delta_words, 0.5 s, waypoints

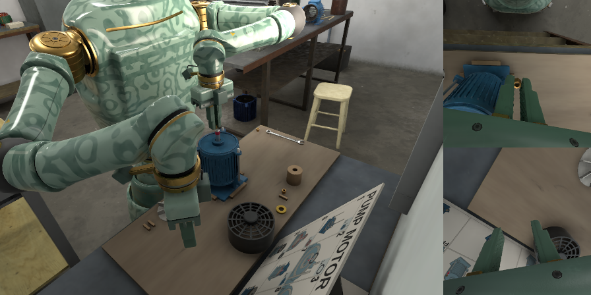R -80 400 316, -1 100 1, -17 -1 99, 39. L -42 407 690, 0 100 -1, 78 0 63, 10. Base. Camera 553, -3 58 81, 100 5 0

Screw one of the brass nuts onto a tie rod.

R right 0 L left 29 up 52 near 78 ccw 19 close 1 B500500500
